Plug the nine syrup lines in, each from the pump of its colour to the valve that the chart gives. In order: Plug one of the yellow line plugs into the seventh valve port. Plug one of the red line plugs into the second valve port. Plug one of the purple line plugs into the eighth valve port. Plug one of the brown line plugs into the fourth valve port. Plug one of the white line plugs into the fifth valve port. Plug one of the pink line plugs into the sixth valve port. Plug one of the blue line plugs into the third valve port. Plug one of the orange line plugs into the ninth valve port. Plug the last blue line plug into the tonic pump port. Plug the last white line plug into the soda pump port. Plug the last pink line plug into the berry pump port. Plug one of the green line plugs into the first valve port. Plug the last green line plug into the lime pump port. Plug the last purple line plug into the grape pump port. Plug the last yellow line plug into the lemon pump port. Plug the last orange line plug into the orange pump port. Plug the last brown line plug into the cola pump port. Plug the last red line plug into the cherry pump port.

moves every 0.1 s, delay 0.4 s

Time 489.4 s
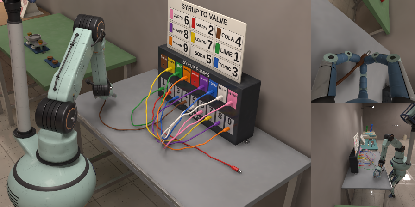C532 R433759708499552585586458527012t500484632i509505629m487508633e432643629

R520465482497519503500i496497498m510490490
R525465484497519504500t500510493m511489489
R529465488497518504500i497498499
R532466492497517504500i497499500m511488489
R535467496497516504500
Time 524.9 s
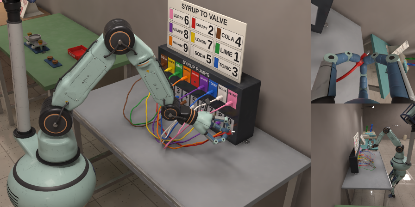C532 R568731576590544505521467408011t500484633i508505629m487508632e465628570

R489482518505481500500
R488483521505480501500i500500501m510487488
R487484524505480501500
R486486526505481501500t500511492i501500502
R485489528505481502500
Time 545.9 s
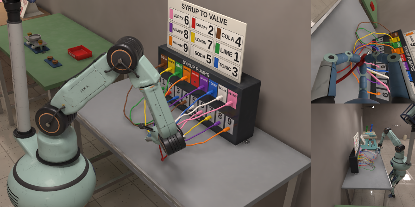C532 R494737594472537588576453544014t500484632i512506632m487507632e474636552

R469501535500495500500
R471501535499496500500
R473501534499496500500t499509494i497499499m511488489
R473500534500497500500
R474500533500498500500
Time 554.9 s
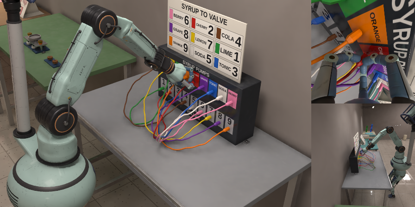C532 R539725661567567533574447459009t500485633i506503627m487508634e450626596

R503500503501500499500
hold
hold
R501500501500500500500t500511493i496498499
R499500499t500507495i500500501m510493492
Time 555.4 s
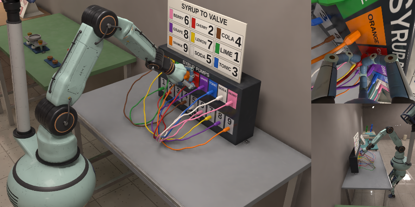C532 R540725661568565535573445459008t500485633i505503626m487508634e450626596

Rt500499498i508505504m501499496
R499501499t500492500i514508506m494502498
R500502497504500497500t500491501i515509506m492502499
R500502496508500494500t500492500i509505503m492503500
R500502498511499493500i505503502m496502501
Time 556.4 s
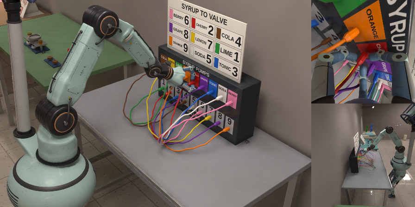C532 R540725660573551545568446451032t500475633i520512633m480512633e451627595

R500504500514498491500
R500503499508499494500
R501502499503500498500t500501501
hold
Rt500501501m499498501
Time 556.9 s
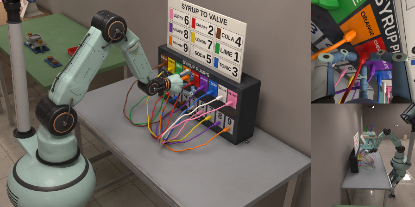C532 R539725661577524559562451439030t500476632i520512633m481512632e459633599

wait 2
Rm498499500
Rt500505500i495497500m505497500
Rm505498500
Rt500505500m505498500
Rt500504499i495497499m505498499
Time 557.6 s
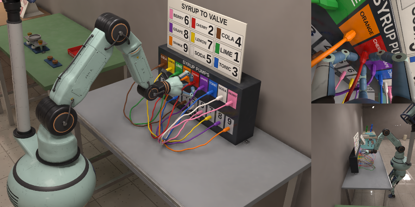C532 R539726660578521559561451438029t500477633i520512633m481510633e460635599

Rt500504499i495497499m505497499
Rt500504500m505498500
Rt500499500i500500499m505498500
Rm505498500
Rt500501499i498498499m502499499
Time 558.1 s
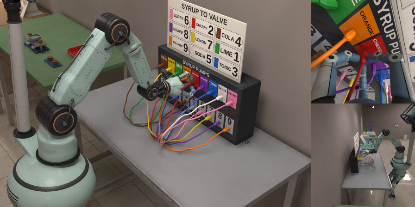C532 R539726660578521559561451437015t500484633i513508633m487507633e460635599

Rt500507497i492495496m506496495
Rt500511494i487492491m511494490
Rt500512492i485491488m514493488
Rt500511493
hold
hold
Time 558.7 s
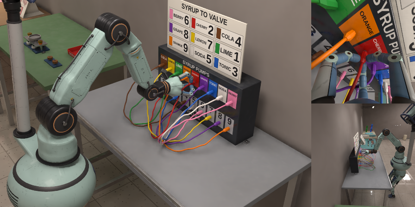C532 R539726660578521559561451437012t500485633i513508633m490505632e460635599

Ri485490488
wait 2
R502500501
R503500502
R504500503
R505501504
R506501504
R507501505
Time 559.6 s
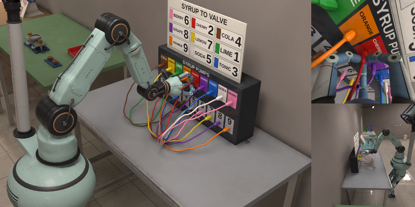C532 R539726660578521559561451437011t500486632i513508633m491505632e460635599

R507501505
R508501506
R509501507
R510501507
R509501507
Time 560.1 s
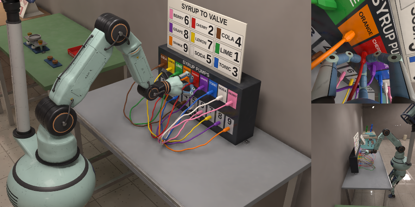C532 R540725661578521559561451437011t500486632i513508632m491505631e461635600

hold
hold
R504501503i485491490m513493491
R501501500t500506498i489494495m508496496
R501501500t500490509i506503508m491505509
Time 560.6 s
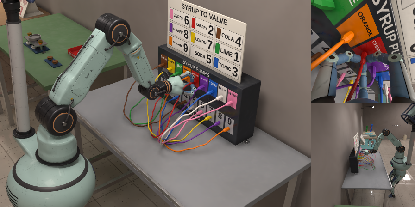C532 R541726662578521559561451437011t500485632i513508632m491505631e461635600

R501500500t500471514i524514513m475514513
R501496500t500468512i527515511m468518513
R499492499i524514507m467519508
R494486495m474515503
R490480492t500497499i512507502m481511500
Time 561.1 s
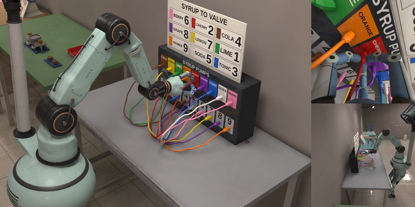C532 R540726661578521559561451437017t500481637i515509636m488507636e461635600

R484476487t500498498m488507499
R479475483t500497498i501500500m494506499
R479475482t500498500m499505499
R482478485t500499501i498499500m502503499
R484480488t500500502m509496500
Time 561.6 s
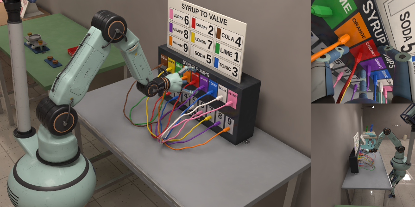C532 R537719659578521559561451438087t500453646i543525647m449526647e454628595

R484481489m510494500
R483481488499500501500m509495500
R484483488498500502500m505497500
R484484488498500503500
R484485488498500504500
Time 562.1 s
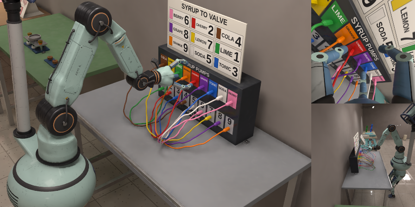C532 R527706651578521559561451438088t500451646i543525646m451529646e442618585

R484485488497500504500
R484486488497500504500
R484486489497500505500
R485487489497500504500
R491492493498500503500
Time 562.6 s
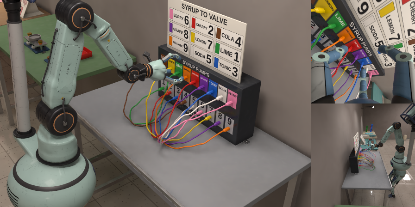C532 R518698644577527558563452439083t500451647i543525646m458525646e427611574

hold
hold
hold
hold
hold
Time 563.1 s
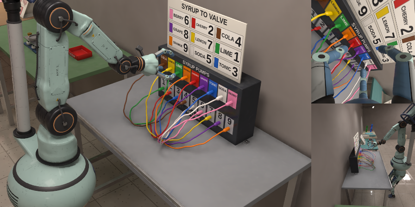C532 R511692639575534557566453441082t500451647i543525646m458525646e416609566

hold
hold
hold
hold
hold
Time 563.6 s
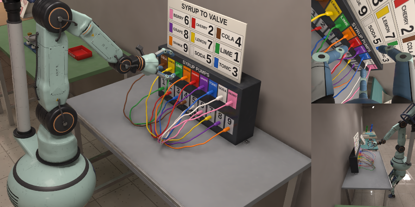C532 R511692639575534557566453441082t500451647i543525646m458525646e416609566

hold
hold
hold
hold
hold
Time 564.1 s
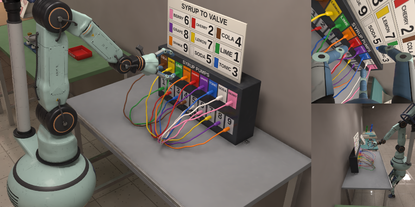C532 R512692639575534557566453441082t500451647i543525646m458525646e416609566

hold
hold
hold
hold
hold
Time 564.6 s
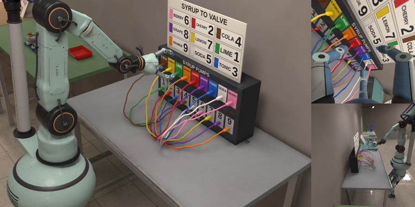C532 R512692639575534557566453441082t500451647i543525646m458525646e416609566

done
